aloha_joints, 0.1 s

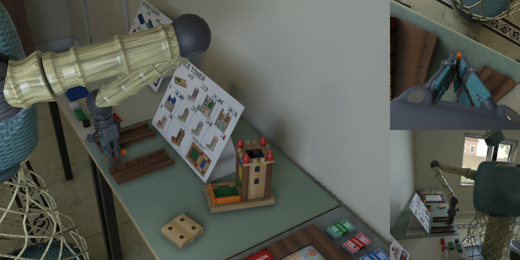R joints 103 17 40 137 -124 -53 121, 411 -38 32, 8 1 -100, -12 99 0, 7. Torso joints 699. Base. Camera -11 -1412 1140, 40 71 -58, 87 -50 -2
[1.794, 0.305, 0.699, 2.388, -2.160, -0.927, 2.103, 0.07, 0.699, 0.000, 0.000, 0.000]

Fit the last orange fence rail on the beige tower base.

[1.808, 0.312, 0.702, 2.399, -2.149, -0.927, 2.102, 0.00, 0.699, 0.000, 0.000, 0.000]
